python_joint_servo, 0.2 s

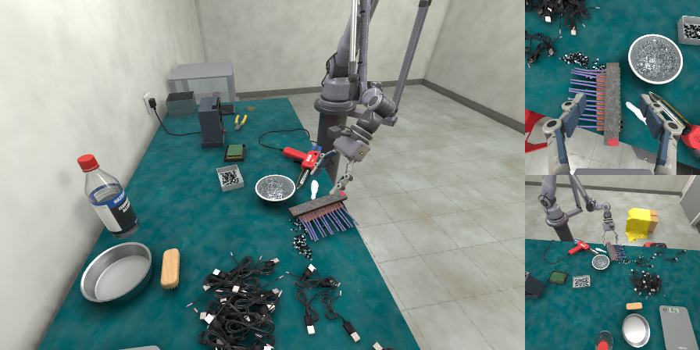R joints -39 33 155 -34 77 71, 428 184 848, 51 -28 -81, -47 -88 0, 82. Camera 934 398 1282, -60 -52 -61, -63 77 -4
arm.servo_j([-0.684, 0.582, 2.698, -0.588, 1.346, 1.244])
arm.gripper.move(0.082)

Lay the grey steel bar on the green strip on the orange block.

arm.servo_j([-0.721, 0.437, 2.563, -0.595, 1.367, 1.275])
arm.gripper.move(0.106)
